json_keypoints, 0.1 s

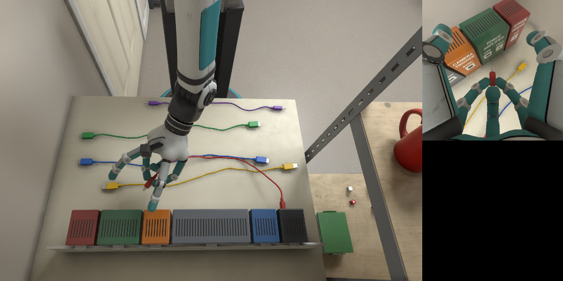R 548 -241 103, 48 -51 -71, -82 2 -57, 75, tips 0 -104 137, 89 -29 141, 9 8 145, 13 -17 93, -10 -6 144. Base. Camera 768 -174 756, -41 13 -90, 19 98 6
{"arm": {"points": [490.7, -179.5, 189.1, 587.1, -242.0, 130.2, 508.7, -240.0, 76.6], "thumb": [0.0, -103.6, 136.8], "index": [89.5, -29.0, 141.0], "middle": [9.0, 7.8, 144.5], "ring": [12.7, -16.8, 93.3], "little": [-10.4, -5.9, 144.4]}, "base": [0.0, 0.0, 0.000]}

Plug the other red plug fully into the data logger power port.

{"arm": {"points": [490.7, -179.3, 189.0, 582.4, -241.7, 126.9, 513.5, -240.0, 79.7], "thumb": [0.0, -110.6, 133.4], "index": [100.0, -32.2, 136.0], "middle": [-1.4, -0.7, 136.4], "ring": [12.6, -16.7, 93.2], "little": [1.4, 1.0, 136.2]}, "base": [0.1, 0.0, 0.000]}
